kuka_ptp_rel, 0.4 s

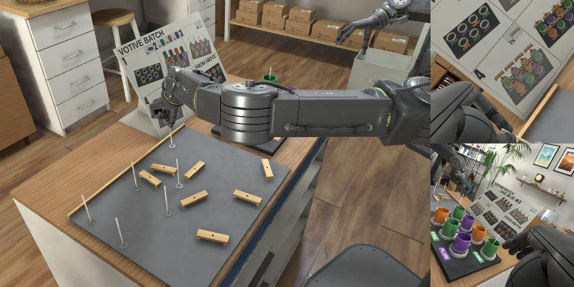R joints 82 71 -84 93 138 -52 -46, 520 -256 187, -3 44 -90, 59 73 34, 81, tips 13 -10 103, 18 89 104, 3 90 105, -11 90 102, -24 88 86. L joints 99 64 -115 80 78 -40 31, 608 434 93, 0 0 -100, -99 -11 0, 0, tips 13 -31 105, 14 -43 106, 5 -36 61, -8 -34 55, -17 -33 49. Torso joints 634. Base. Camera -129 807 662, 63 -46 -62, -59 -81 1

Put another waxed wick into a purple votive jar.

R: PTP_REL {A1 0.05, A2 0.03, A3 0.01, A4 0.03, A5 -0.01, A6 -0.03, A7 0.06}
L: PTP_REL {A1 5.02, A2 0.56, A3 -0.54, A4 1.95, A5 1.41, A6 -4.23, A7 -0.46}
